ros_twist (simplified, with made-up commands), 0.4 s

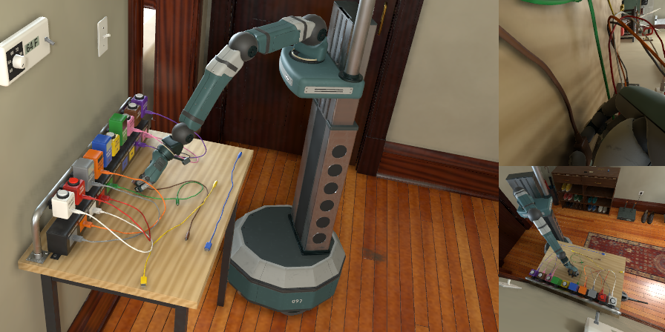R 705 383 4, 66 -18 -72, 26 97 -1, 5, tips 18 33 106, 18 60 107, 7 46 63. Base. Camera 752 2053 1216, -21 -81 -55, -98 18 11

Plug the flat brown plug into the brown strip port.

twist: {linear: {x: 0.000, y: 0.000, z: 0.000}, angular: {x: 0.00, y: 0.00, z: 0.00}}
gripper: {position: 0.013}
thumb: {thumb_x: 0.000, thumb_y: -0.020, thumb_z: 0.004}
index: {index_x: -0.003, index_y: 0.025, index_z: 0.006}
middle: {middle_x: 0.000, middle_y: 0.000, middle_z: 0.000}
cmd_vel: {linear: {x: 0.000, y: 0.000}, angular: {z: 0.000}}
